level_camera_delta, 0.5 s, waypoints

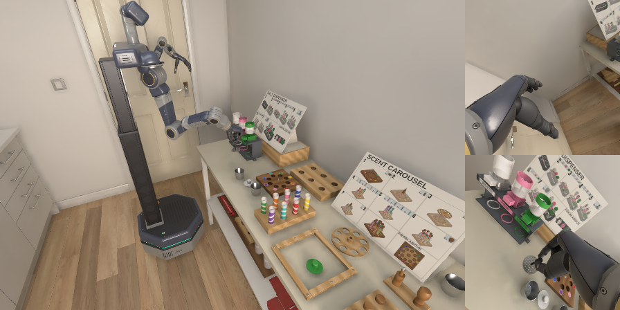R -9 610 1170, 6 100 4, 78 -8 62, 2, tips 16 34 124, 16 56 126, 7 45 63, -10 42 57, -22 41 51. L -395 338 1849, 0 100 0, -92 0 -40, 96, tips 15 12 123, 21 -106 124, 4 -106 125, -13 -107 122, -28 -104 102. Base. Camera 803, -2 51 86, 100 4 0

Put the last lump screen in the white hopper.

R504446612505500495498t501507499i501493498m500500501r500501500l500500501 L500500500500500500500 B500500500
